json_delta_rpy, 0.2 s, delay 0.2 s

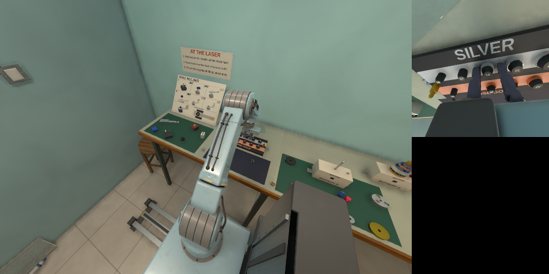R 80 -611 26, 0 1 -100, -100 1 0, 28. Base. Camera -20 112 647, 36 -64 -68, -87 -49 0

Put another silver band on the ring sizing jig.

{"arm": {"position": {"x": 8.9, "y": 9.7, "z": 15.0}}}
